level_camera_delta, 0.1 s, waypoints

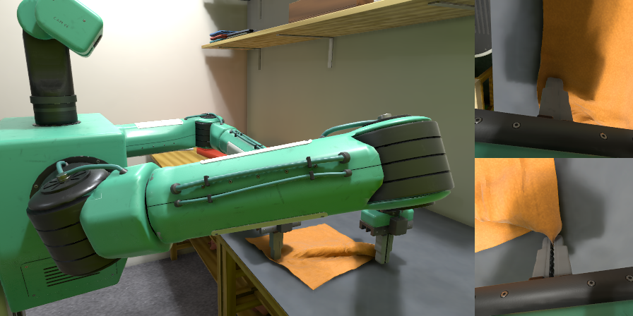R 339 418 695, 0 100 0, 94 0 33, 3. L 93 430 734, 0 100 0, 91 0 42, 0. Base. Camera 443, 0 25 97, 100 0 0

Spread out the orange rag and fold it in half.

R510500496500491500497 L500504500 B500500500
